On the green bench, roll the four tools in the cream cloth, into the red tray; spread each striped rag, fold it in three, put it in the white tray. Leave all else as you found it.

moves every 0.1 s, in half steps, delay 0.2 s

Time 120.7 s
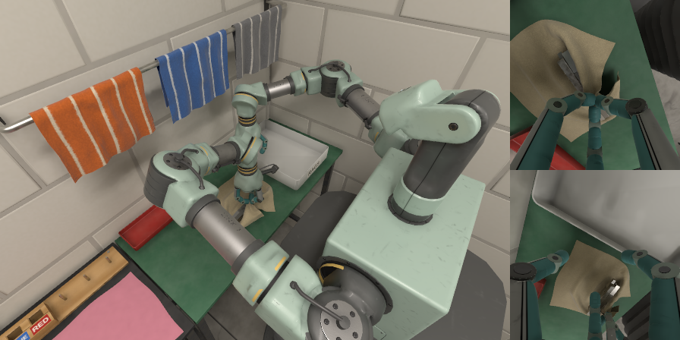C545 R491672440500600501578500438084t500450647i543525647m457525646e560602448 L492683395501600500579500438001t500507643i508498643m492495643e460595339

L507496494
L513498490
L520500483
L527500477
L531502474
L533504473
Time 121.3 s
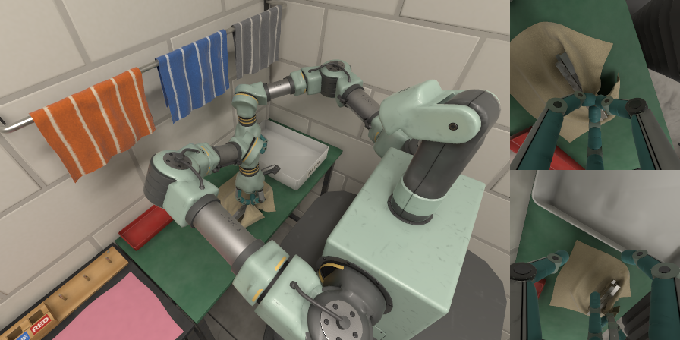C545 R491672440500600501578500438084t500450647i543525647m457525646e560602448 L494683393500600500579500438001t500507643i508498643m492495643e460595339

L534510471
L536516472
L534522471
L531526474
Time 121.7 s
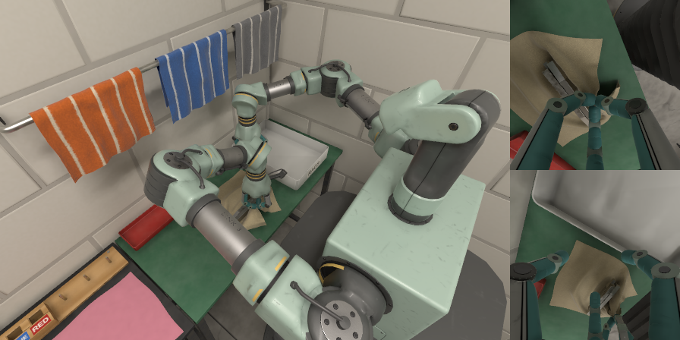C545 R491672440500600501578500438084t500450647i543525647m457525646e560602448 L500685389500600500579500438001t500507643i508498643m492495643e460596339

L528528475499500497500
L527530477497500497500
L524532480495500496500
L518530484
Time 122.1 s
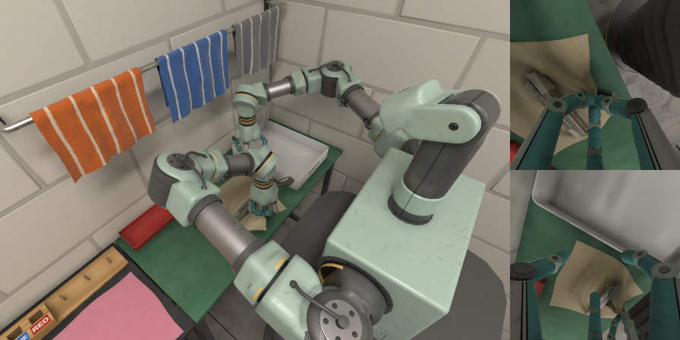C545 R491672440500600501578500438084t500450647i543525647m457525646e560602448 L505690385501600500579499438001t500507643i508498643m492495643e461599341

L511524489
L508518492
L505510493
hold
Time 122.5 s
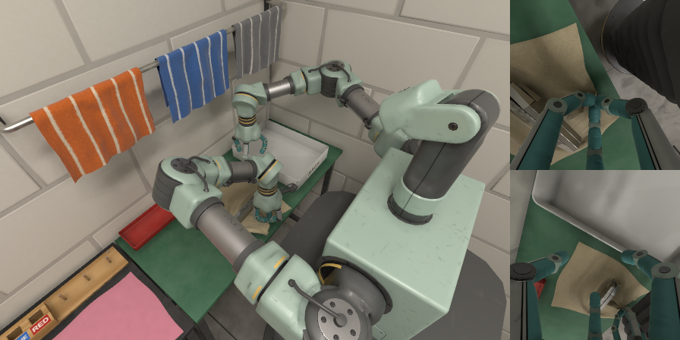C545 R491672440500600501578500438084t500450647i543525647m457525646e560602448 L508695383502600498579497438001t500507643i508498643m492495643e461603342

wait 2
Lt500480487i472514476m527516477
L502500496t500492495i484506489m515509490
L502500494t500509502i503495501m496499501
Lt500514504i511491503m489495503
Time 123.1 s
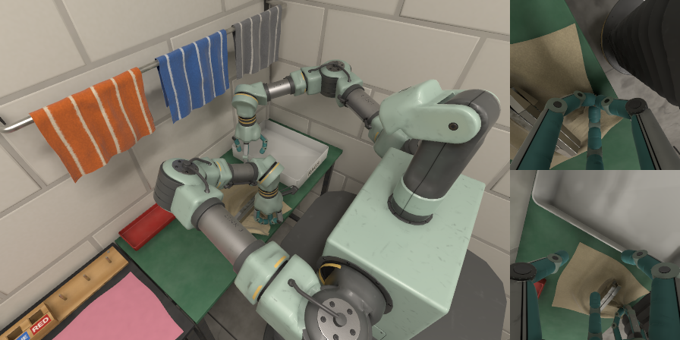C545 R491672440500600501578500438084t500450647i543525647m457525646e560602448 L508696383502600498579497438001t500508643i508498643m492495643e461603342

L505498493t500517504i514489504m486493504
Li513491503m487492503
L504498495t500508501i511493502m489494502
Li510494501
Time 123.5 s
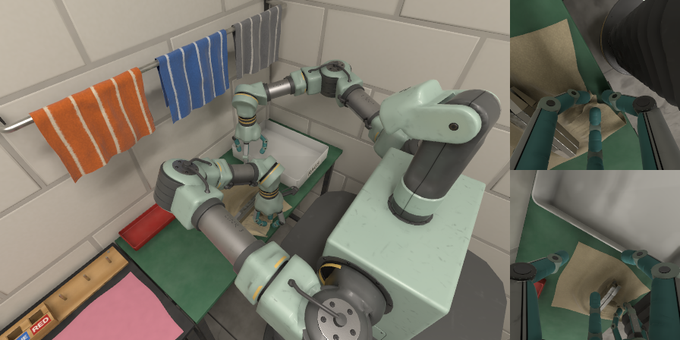C545 R491672440500600501578500438084t500450647i543525647m457525646e560602448 L509696382502600498579497438029t500524647i518489646m481489646e461603342

L504500495t500504500i511494501m493496500
Li510494501m494496500
L504500495t500505500i510494501m492495500
L504500495i509495501
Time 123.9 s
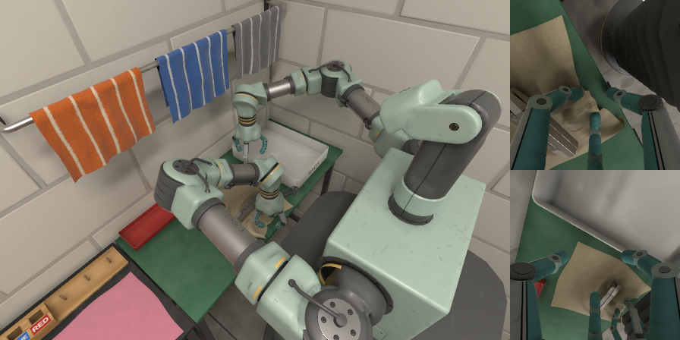C545 R491672440500600501578500438084t500450647i543525647m457525646e560602448 L509696382502600498579497438044t500529647i527484646m473485647e462603342

L504500495t500505500i510495501m493496500
L504500495
L502500494t500505499i509495500m493496499
L503500493i507496500
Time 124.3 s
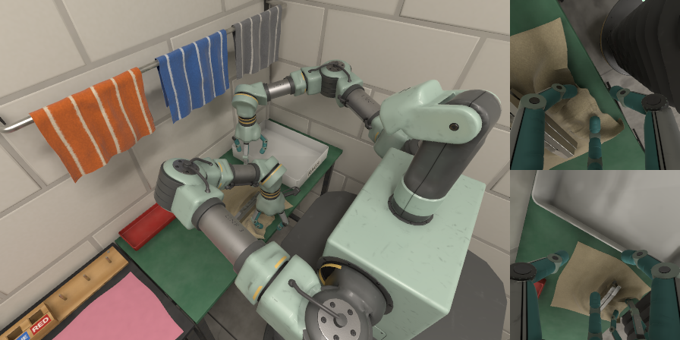C545 R491672440500600501578500438084t500450647i543525647m457525646e560602448 L510696381502600498579497438059t500534647i534480646m466481647e462603342

L503500493t500506500i508496500m495497500
Lm501500500
L504500495t500506500i507497500m500500501
L504500495i505498501
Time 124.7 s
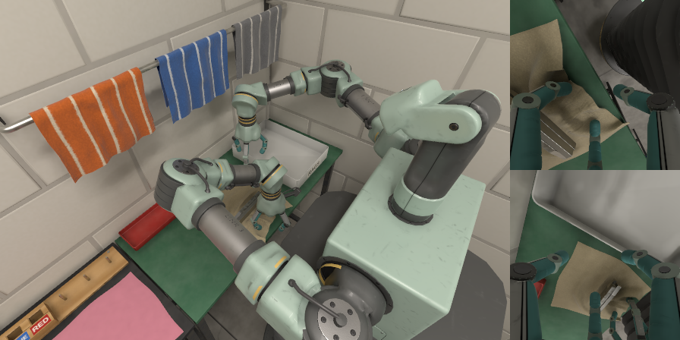C545 R491672440500600501578500438084t500450647i543525647m457525646e560602448 L510696381503600498579497438071t500540647i540477646m461477646e462603342

L504500495t500505500i506497501m498499501
L504500495i504498501m498499500
L504500495t500505500i505497500m495497500
L504500495m494497500
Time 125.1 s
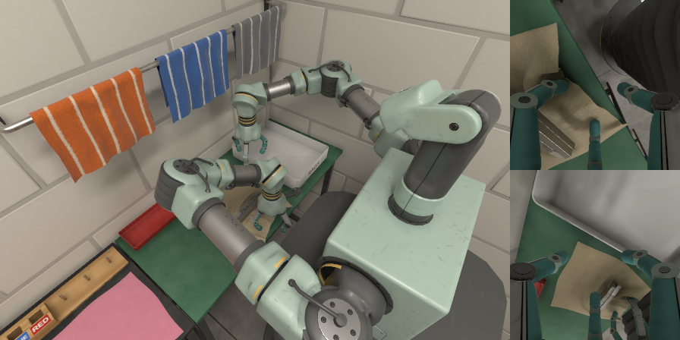C545 R491672440500600501578500438084t500450647i543525647m457525646e560602448 L511696380502600498579497438078t500545647i544475646m461477647e462603342

L504500495t500506500i506497500m494497500
L505500493t500504500
Lt500506500i506497500m494497499
L503500493t500504500m494497499
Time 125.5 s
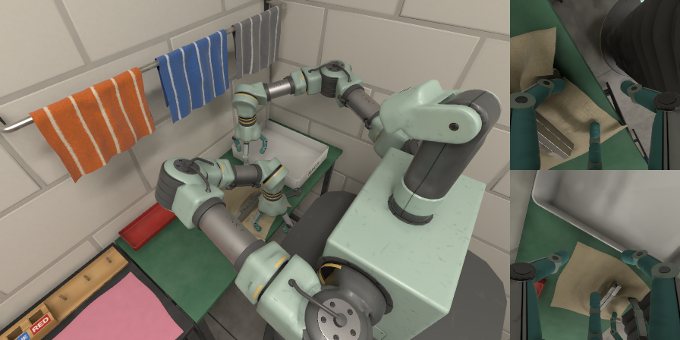C545 R491672440500600501578500438084t500450647i543525647m457525646e560602448 L511696380502600498579497438089t500551647i548472646m456474647e462603343

L502500494t500505500i506497500m493496499
L502500494m497498500
L504500495t500505500i506497501m497498501
L504500495
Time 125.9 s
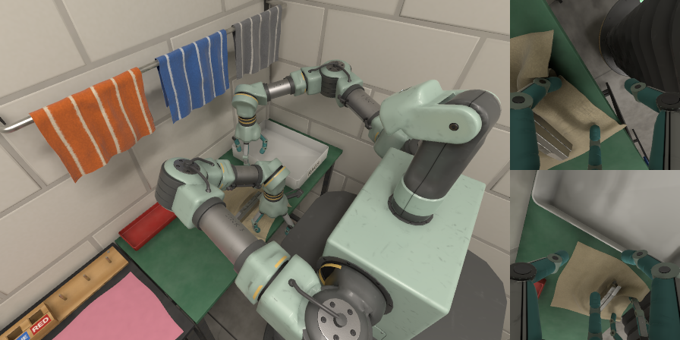C545 R491672440500600501578500438084t500450647i543525647m457525646e560602448 L512696379503600498579497438102t500556647i554469646m449471646e462603343

Li503499500
Li500501500
Li499502500
Li498502500
